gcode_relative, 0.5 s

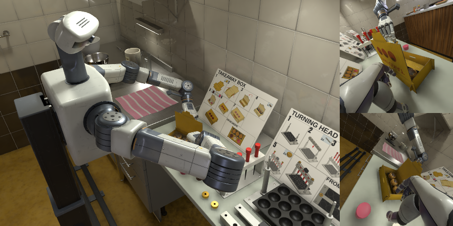R 438 -105 95, 7 23 -97, 26 93 24, 35, tips 15 13 125, 15 82 126, 6 44 74, -10 40 66, -21 39 59. L 541 113 41, -33 -11 -94, 15 97 -16, 54, tips 15 0 124, 15 -95 126, 6 -43 74, -10 -40 66, -22 -39 59. Base. Camera -112 -909 953, 41 73 -55, 85 -52 -6

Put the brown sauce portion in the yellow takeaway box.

T1 G91 G1 X-6.7 Y-36.1 Z-5.0 A-5.3 B1.5 C18.2 S35.0
